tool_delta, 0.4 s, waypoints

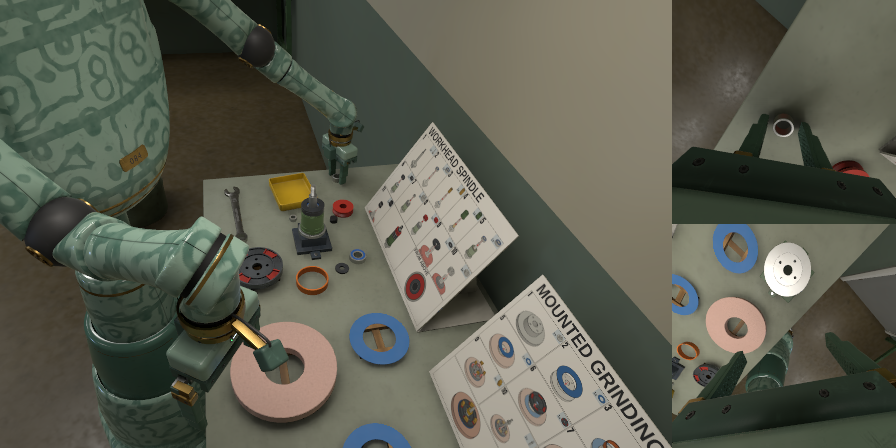R -109 532 296, 0 100 0, -39 0 -92, 110. L 49 793 1107, 0 100 1, 59 1 -81, 42. Base. Camera 811, 4 67 75, 100 -6 0

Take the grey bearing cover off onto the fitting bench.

R500500500 L500501478499500500500 B500500500
